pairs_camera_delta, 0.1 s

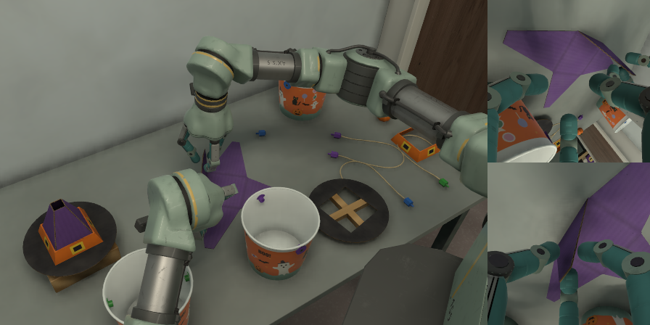R -80 -8 985, -12 69 72, 98 19 -2, 21, tips 0 -18 147, 16 9 146, -16 10 147. L -68 73 868, 8 8 99, -79 -60 11, 44, tips 0 30 147, 26 -15 146, -26 -15 146. Base. Camera 1594, 2 -70 -72

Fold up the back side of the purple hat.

R: position x=+3 y=-19 z=-20 grip=+1 thumb thumb_x=+0 thumb_y=+0 thumb_z=+0 index index_x=+0 index_y=+0 index_z=+0 middle middle_x=+0 middle_y=+0 middle_z=+0 | L: position x=+0 y=+0 z=+0 grip=+1 thumb thumb_x=+0 thumb_y=+1 thumb_z=+0 index index_x=+0 index_y=+0 index_z=+0 middle middle_x=+0 middle_y=+0 middle_z=+0 | base forward=+0 left=+0 turn_left=+0.0
